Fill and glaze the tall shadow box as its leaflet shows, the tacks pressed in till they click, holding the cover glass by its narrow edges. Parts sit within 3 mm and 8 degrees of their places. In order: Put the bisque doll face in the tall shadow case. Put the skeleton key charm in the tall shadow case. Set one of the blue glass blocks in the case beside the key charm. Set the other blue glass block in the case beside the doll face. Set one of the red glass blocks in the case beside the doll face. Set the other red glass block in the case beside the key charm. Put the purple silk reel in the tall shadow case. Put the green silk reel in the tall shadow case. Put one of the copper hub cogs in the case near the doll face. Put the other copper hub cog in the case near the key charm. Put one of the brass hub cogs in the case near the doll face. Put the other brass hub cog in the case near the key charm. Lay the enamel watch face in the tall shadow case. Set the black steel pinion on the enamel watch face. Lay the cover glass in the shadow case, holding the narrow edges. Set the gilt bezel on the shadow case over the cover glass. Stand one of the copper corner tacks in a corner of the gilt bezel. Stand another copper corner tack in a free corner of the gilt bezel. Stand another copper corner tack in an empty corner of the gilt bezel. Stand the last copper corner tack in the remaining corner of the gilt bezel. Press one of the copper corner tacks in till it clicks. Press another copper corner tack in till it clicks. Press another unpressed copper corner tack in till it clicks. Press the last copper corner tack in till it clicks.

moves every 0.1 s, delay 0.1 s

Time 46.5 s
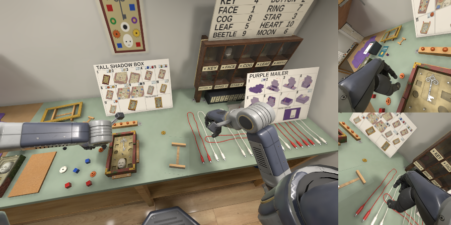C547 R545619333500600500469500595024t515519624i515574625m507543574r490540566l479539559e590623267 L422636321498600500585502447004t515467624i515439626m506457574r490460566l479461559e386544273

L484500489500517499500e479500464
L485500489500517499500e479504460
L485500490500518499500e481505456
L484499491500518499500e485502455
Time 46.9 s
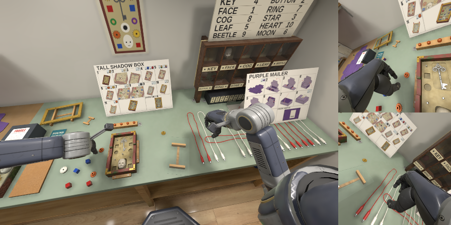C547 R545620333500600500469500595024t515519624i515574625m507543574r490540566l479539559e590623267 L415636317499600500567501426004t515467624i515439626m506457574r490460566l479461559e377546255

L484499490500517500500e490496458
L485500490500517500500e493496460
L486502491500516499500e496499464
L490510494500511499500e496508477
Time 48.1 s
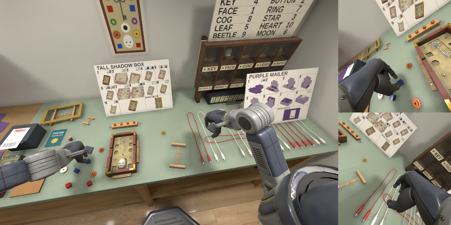C547 R545620333500600500469500595024t515519624i515574625m507543574r490540566l479539559e590623267 L406644312500600500538500408004t515467624i515439626m506457574r490460566l479461559e373551236

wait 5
L501499499
hold
hold
hold
L500503499t500506500i500494500
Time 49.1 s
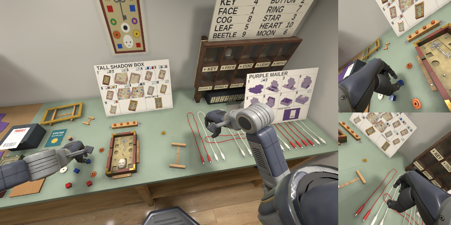C547 R545620333500600501469500595024t515519624i515574625m507543574r490540566l479539559e590623267 L406644312500600500538500407004t515467624i515439626m506457574r490460566l479461559e373551236

L499507499501501500500
L498510498
L498511497
L499510498
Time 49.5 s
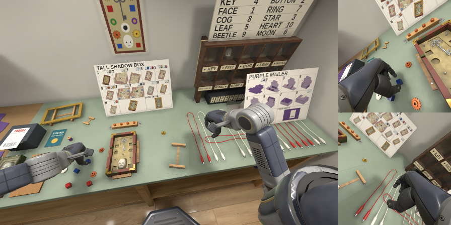C547 R545620333500600501469500595024t515519624i515574625m507543574r490540566l479539559e590623267 L405648311500600500537500407013t515473624i516434626m506457574r490460566l479461559e372555234

L500508499500500500500
L501505499
L501503499
hold
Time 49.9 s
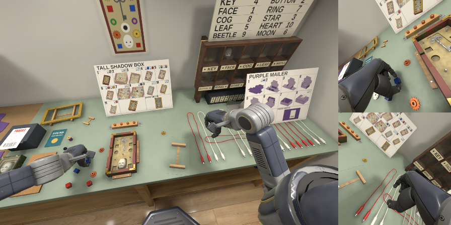C547 R545620333500600500469500595024t515519624i515574625m507543574r490540566l479539559e590623267 L405651311500600500537500407013t515473624i516434626m506457574r490460566l479461559e372558234

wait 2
Lt500494500i500506500
hold
Li500507500
Lt500495500i501507500
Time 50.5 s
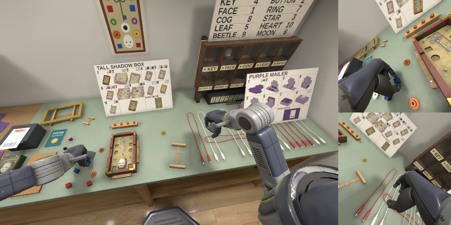C547 R545620333500600501469500595024t515519624i515574625m507543574r490540566l479539559e590623267 L405651311500600500537500407005t515468625i515439626m506457574r490460566l479461559e372558234

Lt500499500i500504499
Lt501494498i501507497m500500499r500500499
Lt501490496i502511495m500500497r500500497l500500498
Lt501487496i502511496
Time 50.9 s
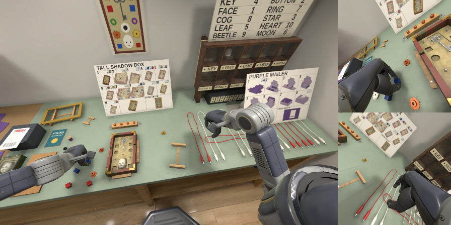C547 R545620333500600501469500595024t515519624i515574625m507543574r490540566l479539559e590623267 L405651311500600500537500407004t515468625i516441626m506456574r490460566l479461559e372558234

L500497500m500500497r500500497l501500497
L500492500m500500497r500500497
L501484499m500500497l501499497e501482501
L501475499m500500497r500500497e503471502
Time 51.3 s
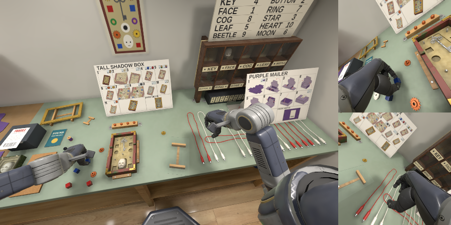C547 R545620333500600501469500595024t515519624i515574625m507543574r490540566l479539559e590623267 L405647311500600500537500407003t515467624i516441625m507456569r491460562l480461556e372554234

L507471502500501500500
L517472506500502500500m500500497r499500497l500500498
L528479512500504500500
L539490518500505500500e505500539
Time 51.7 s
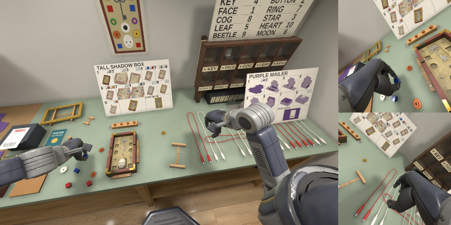C547 R545620333500600501469500595024t515519624i515574625m507543574r490540566l479539559e590623267 L410636314500600500535500406003t515467624i516441625m507456567r490460559l479460553e374545240

L546498520500506500500t502489497m500500497r500499498l500499498e507509548
L548500521500506500500e509514548
L548499521500506500500e514514548
L547499520500506500500m500499499r500499499l500499499e518510547
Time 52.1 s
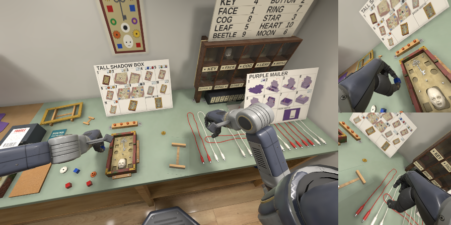C547 R545619333500600500469500595024t515519624i515574625m507543574r490540566l479539559e590623267 L433635324500600500525500403004t515467624i516441625m507456564r490459557l479459551e379549261

L545502519501506499500e521511543
L542506518501506500500
L531512513500504500500r499498499
L515520506500502500500
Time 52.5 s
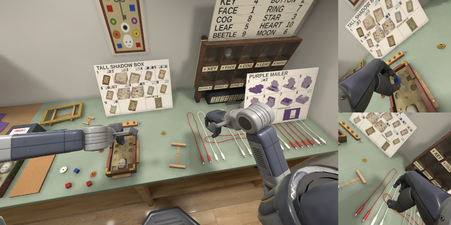C547 R545620333500600501469500595024t515519624i515574625m507543574r490540566l479539559e590623267 L449637332500600500517500402004t515467624i516441625m507455563r490459556l478458551e388556278

L504521501
L500513499e502509503
L499506499e501503501
L500503499e500502500
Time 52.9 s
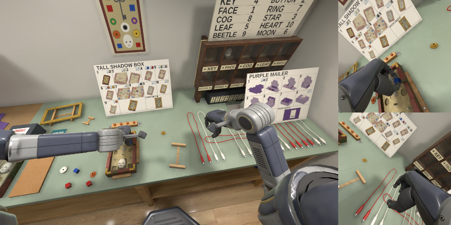C547 R545620333500600501469500595024t515519624i515574625m507543574r490540566l479539559e590623267 L452645333500600500516500401004t515467624i516441625m507455563r490457556l478458551e389561280

Le500501501
hold
hold
hold
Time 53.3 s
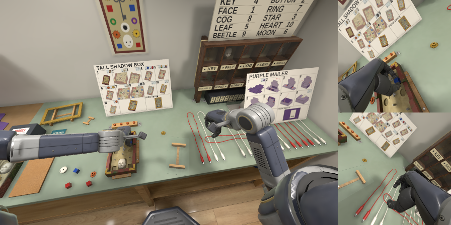C547 R545620333500600500469500595024t515519624i515574625m507543574r490540566l479539559e590623267 L451645333500600500517500401004t515467624i516441625m507455563r490457556l478458551e389561280

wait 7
L499500500500499499500
hold
L499499500500499500500
L500499500500499500500
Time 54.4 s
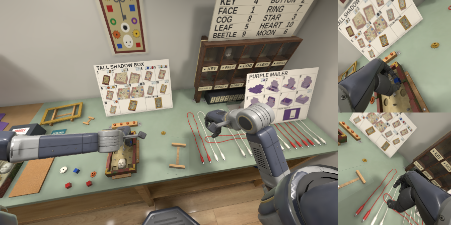C547 R545620333500600500469500595024t515519624i515574625m507543574r490540566l479539559e590623267 L451645333501600500518500402004t515467624i516441625m507455563r490457556l478458551e389561280

hold
L500500499
L499501499
L499502499
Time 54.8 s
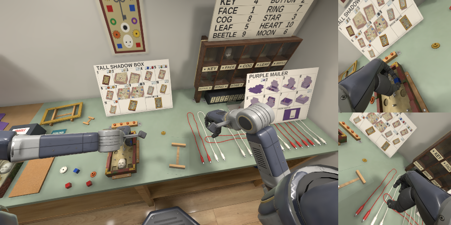C547 R545620333500600500469500595024t515519624i515574625m507543574r490540566l479539559e590623267 L451646333501600500518500402004t515467624i516441625m507455563r490457556l478458551e389561280

L500502499
L500502499
L500502499
L500502499
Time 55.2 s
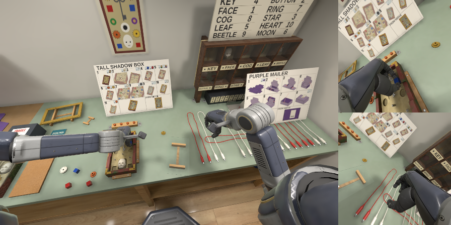C547 R545620333500600500469500595024t515519624i515574625m507543574r490540566l479539559e590623267 L451647333501600500518500402004t515467624i516441625m507455563r490457556l478458551e389562280

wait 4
Lt501494498i501505498
Lt499500500i500501500
Lt500502500i500499500
Lt500503500i500497500
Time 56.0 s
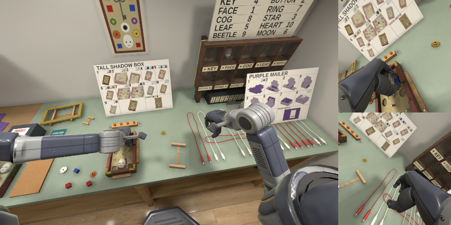C547 R545620333500600500469500595024t515519624i515574625m507543574r490540566l479539559e590623267 L451647333501600500518500402006t515468624i516440626m507455563r490457556l478458551e389563280

Lt500503500i499497500
hold
Li499497500m500500502r500501502l500501501
Lm500500504r500502506l500502505
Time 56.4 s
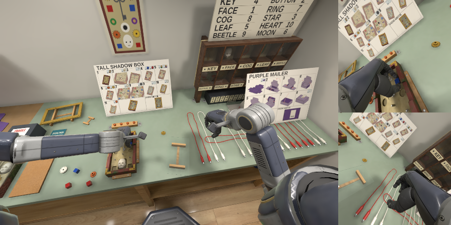C547 R545620333500600500469500595024t515519624i515574625m507543574r490540566l479539559e590623267 L451647333501600500518500402010t515471624i515437626m507455563r490457556l478458551e389563280

Lm500501504r500501505l500502504
Lm499501507r500501503l501501506
Lm499500505r501502504
Ll501500504
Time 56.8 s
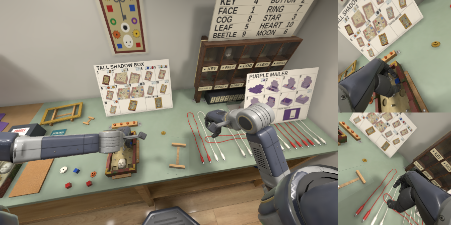C547 R545620333500600500469500595024t515519624i515574625m507543574r490540566l479539559e590623267 L451647333501600500518500402011t515471624i515435626m506456570r490459562l478461557e389563280

Lm500500502l500500502
Lm500500502r500500502e497509496
Lm500500502l500500501e493524489
Lm500500502e493537484
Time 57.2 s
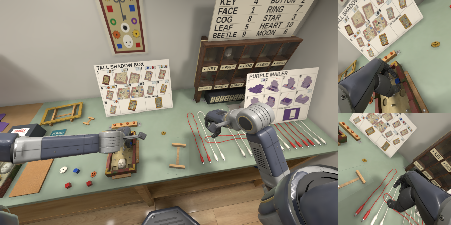C547 R545620333500600500469500595024t515519624i515574625m507543574r490540566l479539559e590623266 L451647333501600500518500402011t515471624i515435626m506456572r491461565l478461559e387568277

Lm500500502r500499501e495542481
Le498543480
Le502542480
Le506542480
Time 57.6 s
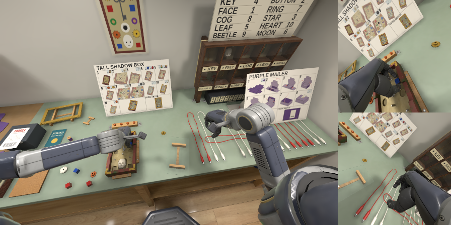C547 R545620333500600501469500595024t515519624i515574625m507543574r490540566l479539559e590623267 L451647333501600500518500402011t515471624i515435626m506456574r491460566l478461560e386586269

Le510541480
Le513540481
Le516538481
Le520537481
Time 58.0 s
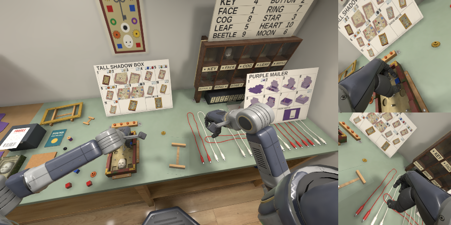C547 R545620333500600500469500595024t515519624i515574625m507543574r490540566l479539559e590623267 L451647333501600500518500402011t515471624i515435626m506456574r491460566l478461560e392604260

L501499499e523535482
Le526533483
Le528530484
Le529527485
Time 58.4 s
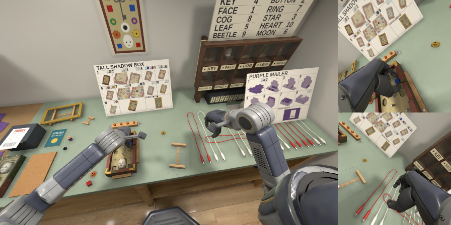C547 R545620333500600500469500595024t515519624i515574625m507543574r490540566l479539559e590623267 L451647333501600500518500402011t515471624i515435626m506456574r491460566l478461560e403619252

Le531524486
Le532522487
Le532519489
Le531515491
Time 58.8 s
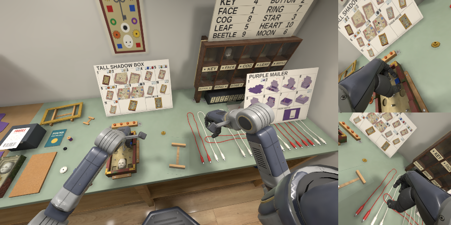C547 R545620333500600500469500595024t515519624i515574625m507543574r490540566l479539559e590623267 L451647333501600500518500402011t515471624i515435626m506456574r491460566l478461560e418629246

Le529512492
L499496499e519507497
L499487499e503500506
L497478498
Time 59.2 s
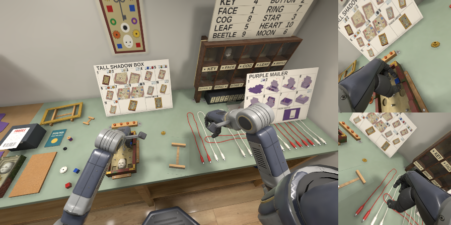C547 R545620333500600500469500595024t515519624i515574625m507543574r490540566l479539559e590623267 L451645333501600500518500402011t515471624i515435626m506456574r491460566l478461560e425632246

L491474494500502500500
L481478488500505500500
L467489480500508500500
L458497474500511500500
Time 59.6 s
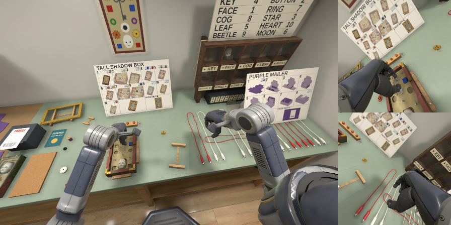C547 R545620333500600500469500595024t515519624i515574625m507543574r490540566l479539559e590623266 L442636328501600500511500401011t515471624i515435626m506456574r491460566l479461560e424632243

L456499472500512500500
L455500473500512500500e508504477
L455500473500513500500e502502483
L455500473500513501500e497500488
